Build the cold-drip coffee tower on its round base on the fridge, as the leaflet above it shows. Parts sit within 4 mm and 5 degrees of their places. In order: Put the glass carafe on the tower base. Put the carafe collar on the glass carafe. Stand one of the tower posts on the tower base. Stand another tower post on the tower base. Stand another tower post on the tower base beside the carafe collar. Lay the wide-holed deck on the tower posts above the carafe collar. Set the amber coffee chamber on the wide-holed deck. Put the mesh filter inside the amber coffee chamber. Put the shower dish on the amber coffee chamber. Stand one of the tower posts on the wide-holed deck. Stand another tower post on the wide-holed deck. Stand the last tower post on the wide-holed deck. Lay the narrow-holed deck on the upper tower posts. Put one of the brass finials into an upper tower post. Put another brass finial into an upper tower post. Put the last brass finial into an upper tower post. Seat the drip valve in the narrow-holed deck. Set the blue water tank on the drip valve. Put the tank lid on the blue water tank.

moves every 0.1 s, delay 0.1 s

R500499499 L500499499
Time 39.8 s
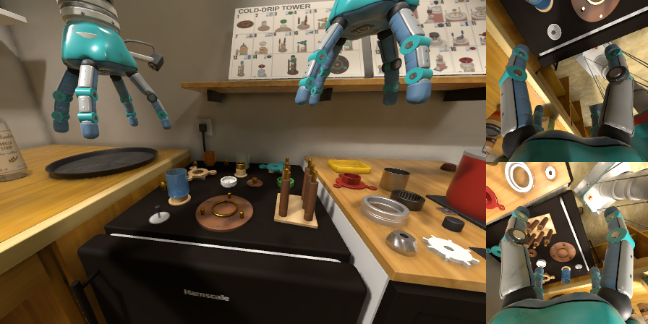C518 R534496308500600499404500474126t500427623i572500623m500572623r428500623e598417284 L447505318500600500597500526126t500573623i573500623m500427623r427500623e395463269 E485518

R500497499 L500497499
R500491499e504499504 L500491499e500494500
R501484499e506496506 L500484499e500486500
R501479499e506491506 L501479499e501481499
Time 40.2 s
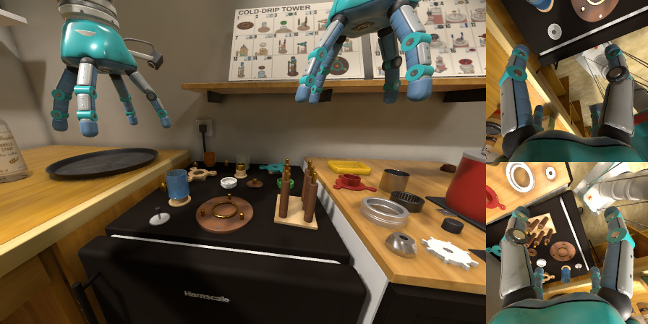C518 R534496308501600499404500474126t500427623i572500623m500572623r428500623e598419285 L447504318500600500597500526126t500573623i573500623m500427623r427500623e395463269 E485518

R500475499e506489505 L501475499e501479500
R500475499e505488505 L500474499e501478500
R500477499e504487504 L500476499e500479499
R500478499e503487503 L500478499e500480500
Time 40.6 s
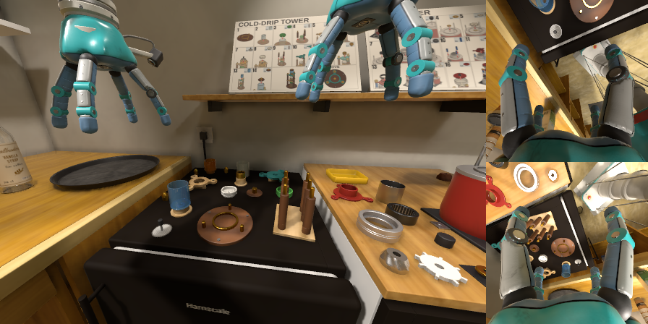C518 R534495308501600499404500474126t500427623i572500623m500572623r428500623e601424287 L447503318500600500597500526126t500573623i573500623m500427623r427500623e396463268 E485518

R501480499e503487503 L500480499e500482500
R501480499e503487504 L500480499e500482500
R500480499e502486504 L501480499e500481500
R500480499e502486504 L501480499e500481500
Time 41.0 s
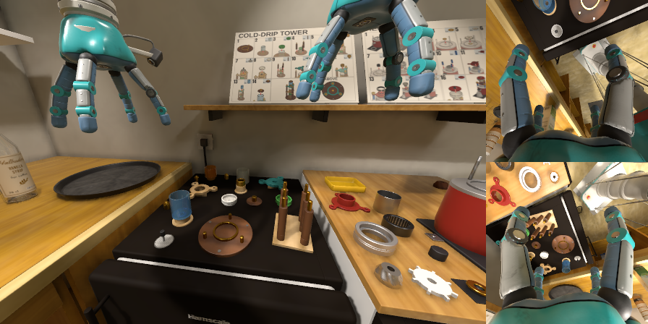C518 R534495309500600499404500474126t500427623i572500623m500572623r428500623e602427288 L447503318500600500597500526126t500573623i573500623m500427623r427500623e396463268 E485518

R500478499e502487504 L500478499e500480500
R500478499e503488505 L500478499e500480500
R500479499e503488505 L500478499e500480500
R501481499e503490506 L501480499e500481500
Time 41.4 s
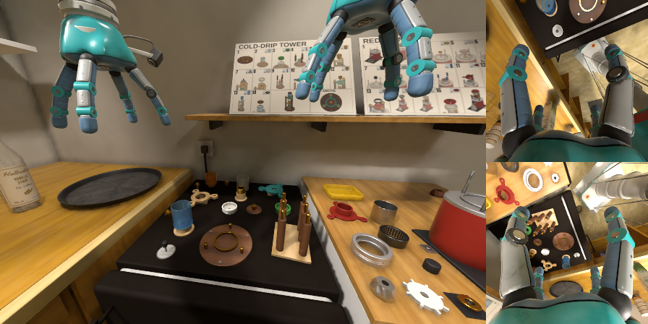C518 R534495309500600499404500474126t500427623i572500623m500572623r428500623e603430291 L447503318500600500597500526126t500573623i573500623m500427623r427500623e396462268 E485518

R500485499e503492507 L501485499e499483500
R500491499e502499507 L500491499
Re502505505
hold
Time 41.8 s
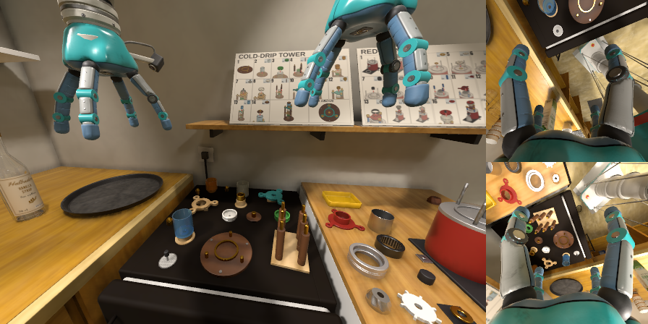C518 R534497309500600499404500474126t500427623i572500623m500572623r428500623e604434293 L447505318500600500597500526126t500573623i573500623m500427623r427500623e396463268 E485518

R501498499
hold
hold
B500500503
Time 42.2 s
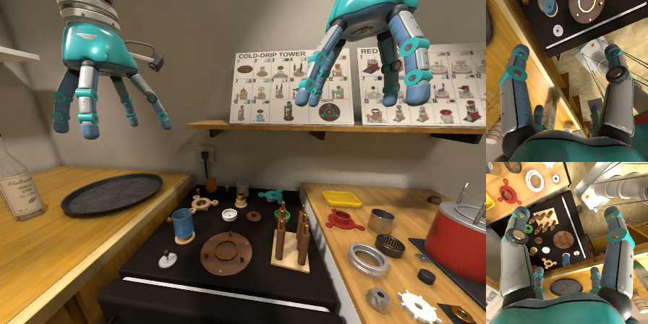C518 R534497309500600499404500474126t500427623i572500623m500572623r428500623e605434294 L447505318500600500597500526126t500573623i573500623m500427623r427500623e396463268 E485518

B500500511
B499500523
R499498498 B499501536
B499502546
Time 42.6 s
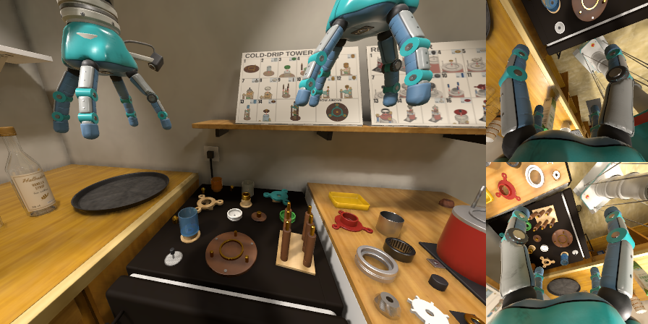C518 R534497308500600499404500474126t500427623i572500623m500572623r428500623e606434292 L447505318500600500597500526126t500573623i573500623m500427623r427500623e396463269 E485518

L499499499 B498503554
L499500500 B498505563
R500499500 B499506570
L499498499 B499509572
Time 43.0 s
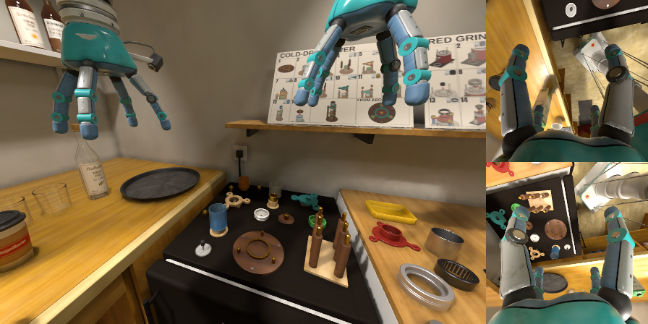C518 R534496309500600499404500474126t500427623i572500623m500572623r428500623e604434294 L447505318500600500597500526126t500573623i573500623m500427623r427500623e395463268 E485518

B498511574
B498514578
L500499499 B499516577
R498499500 B499519572
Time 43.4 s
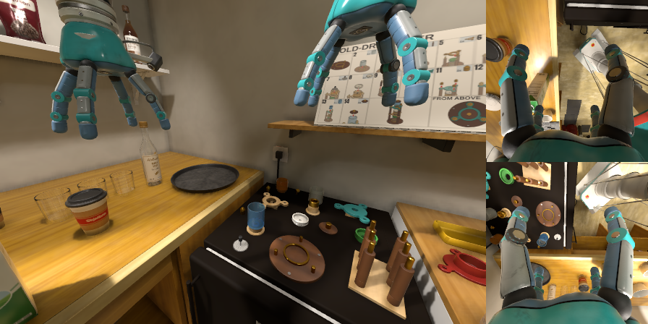C518 R534496309500600499404500474126t500427623i572500623m500572623r428500623e606434291 L447505318500600500597500526126t500573623i573500623m500427623r427500623e397463271 E485518

R499499500 B500521564
B500524554
B499527541
B499529532
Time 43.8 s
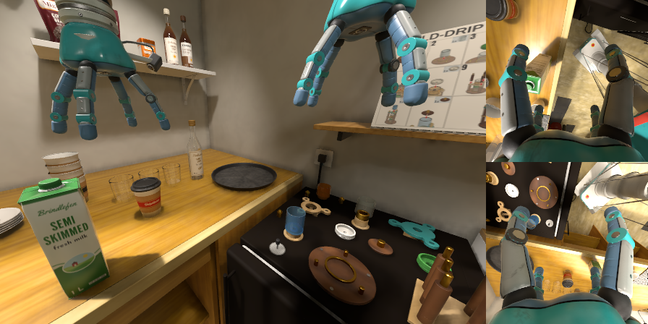C518 R534496309501600499404500474126t500427623i572500623m500572623r428500623e605434292 L447505318500600500597499526126t500573623i573500623m500427623r427500623e396463269 E485518

B499530528
L500498499 B498531513
R501499499 B500532507
B509533517
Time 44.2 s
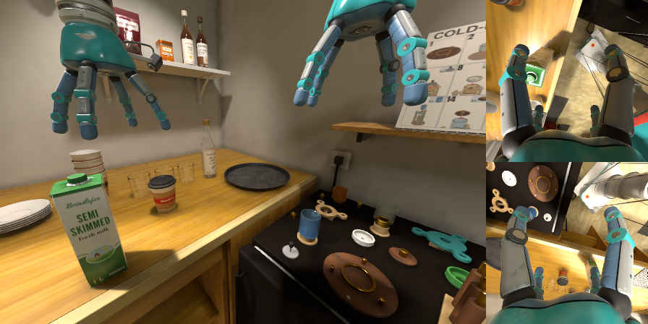C518 R534496309501600499404500474126t500427623i572500623m500572623r428500623e605434293 L447505318501600500597499526126t500573623i573500623m500427623r427500623e396463268 E485518

B522534519
B534533525
B544532534
B550532543
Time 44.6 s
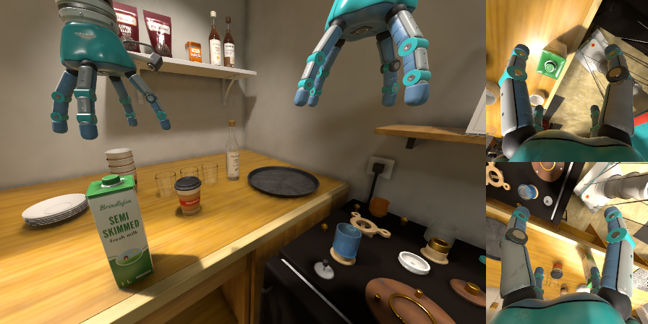C518 R534497308500600499404500474126t500427623i572500623m500572623r428500623e605434294 L447505318500600500597500526126t500573623i573500623m500427623r427500623e396463268 E485518

B553534545
R498498499 L498499499 B551535541
B544536535
B535537521
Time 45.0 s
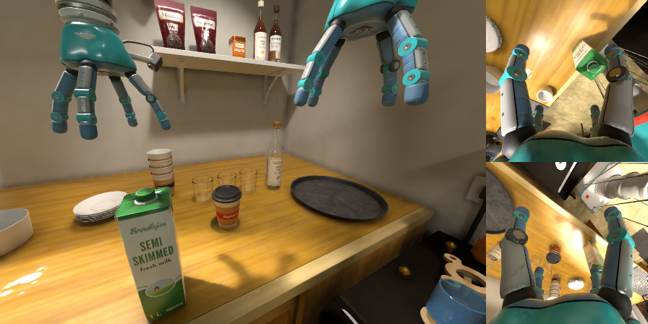C518 R534497308501600499404500474126t500427623i572500623m500572623r428500623e607434288 L447505318500600500597500526126t500573623i573500623m500427623r427500623e397463267 E485518

B523539504
R503497494 L503496495 B508540489
B494541489
B482540515
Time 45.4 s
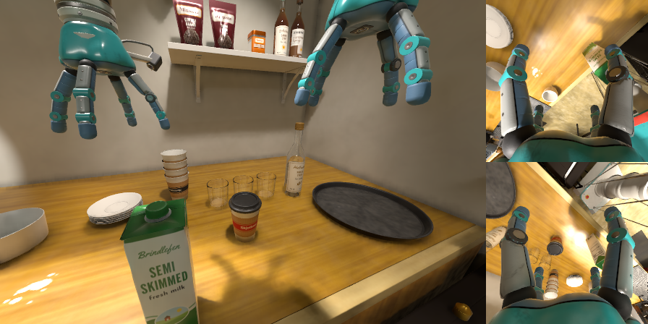C518 R534496308501600499404501474126t500427623i572500623m500572623r428500623e603434296 L447505318501600500597499526126t500573623i573500623m500427623r427500623e395463264 E485518

R502498496 B474535560
L496499498 B475536567
L495501500 B481537557
R500501503 L500500502 B490538543
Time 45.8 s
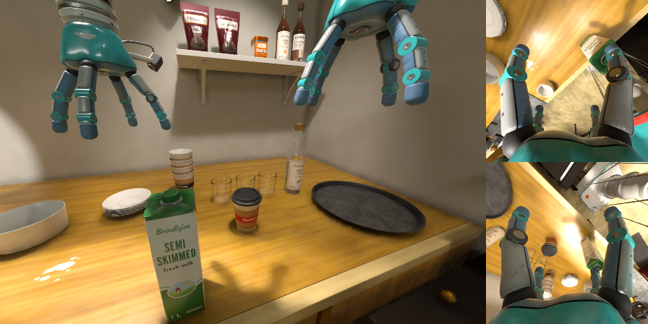C518 R534496309501600500404500474126t500427623i572500623m500572623r428500623e605435294 L447505318500600501597499526126t500573623i573500623m500427623r427500623e396463271 E485518

hold
R498499501 L498499501
R500498500 L500500500
hold
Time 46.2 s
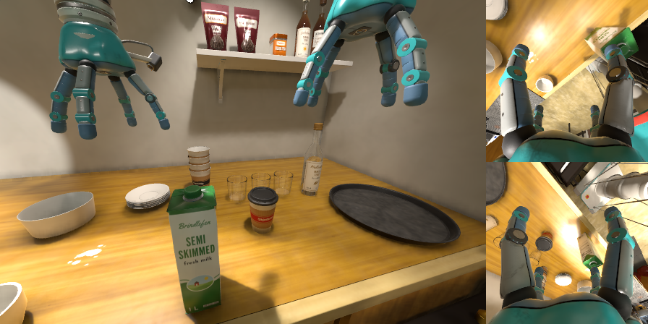C518 R534497309501600499404501474126t500427623i572500623m500572623r428500623e605434294 L447505318501600500597499526126t500573623i573500623m500427623r427500623e396463266 E485518

L504497496
hold
hold
hold
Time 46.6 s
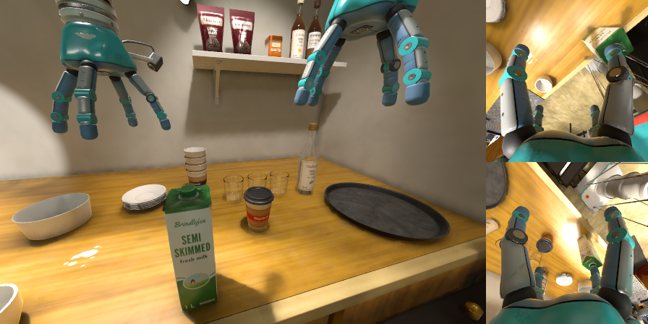C518 R534496308500600499404500474126t500427623i572500623m500572623r428500623e605434293 L447505318500600500597500526126t500573623i573500623m500427623r427500623e396463268 E485518

hold
B500500499 E496501
E477503
E446508
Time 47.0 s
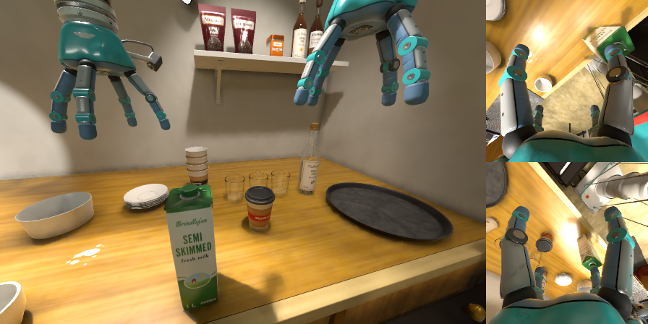C518 R532496309500600499404500471126t500427623i572500623m500572623r428500623e602434297 L444505316500600500596500528126t500573623i573500623m500427623r427500623e394463266 E483519

L501500501 E413513
E389517
E381518
E390517
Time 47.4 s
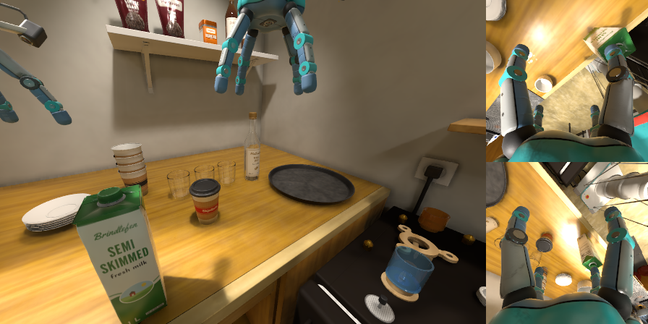C521 R501495316501600499420500439126t500427623i572500623m500572623r428500623e572433329 L417504292500600500580500560126t500573623i573500623m500427623r427500623e388462227 E463522

R501499499 E416513
L501498500
hold
hold
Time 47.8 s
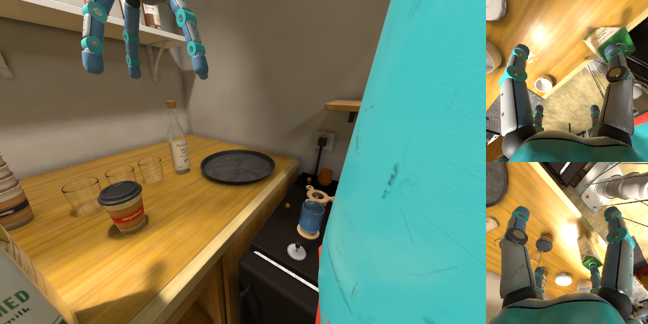C524 R471494312501600500446500416126t500427623i572500623m500572623r428500623e533432348 L400503261500600500555500584126t500573623i573500623m500427623r427500623e395461189 E443525

hold
hold
hold
L501499499
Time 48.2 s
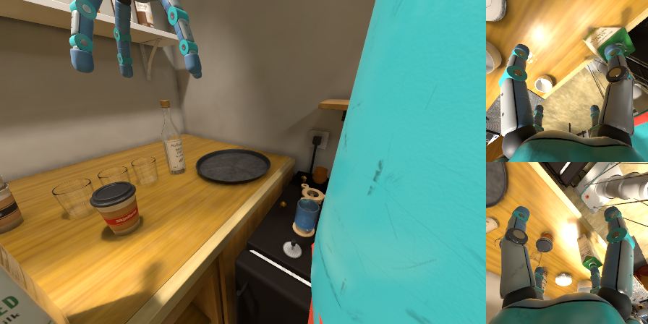C524 R470494312501600500447500415126t500427623i572500623m500572623r428500623e531432348 L399503260500600500554500584126t500573623i573500623m500427623r427500623e395461188 E442525

hold
R500499498499500500500
R499500495497499501500
R499501491495498501500
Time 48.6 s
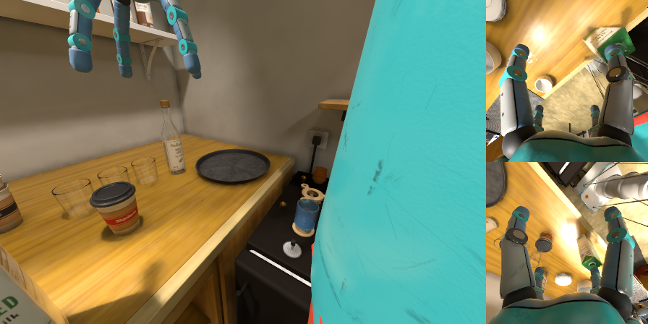C524 R469494311501600499447499415126t500427623i572500623m500572623r428500623e531432349 L399503260500600500554500584126t500573623i573500623m500427623r427500623e395461188 E442525

R498502487493497501500
R497503483490497502500
R497504479488497502500
R496503476486496503500e496514506 L501498499
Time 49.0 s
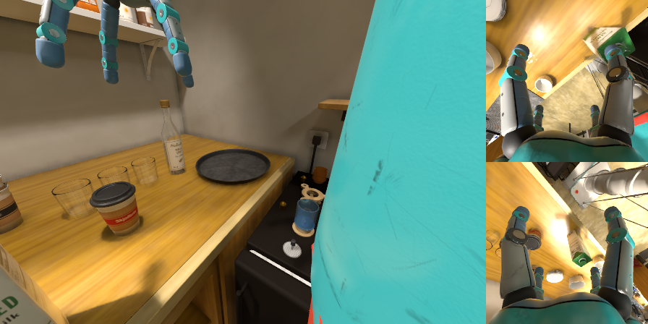C524 R468496305499599486451487414126t500427623i572500623m500572623r428500623e530434349 L399503260500600500554500584126t500573623i573500623m500427623r427500623e395461188 E442525

R495502473483496504500e497518508
R495500470481496504500e498518508
R494497468479497505500e498518507
R492493468477498507500e499521508
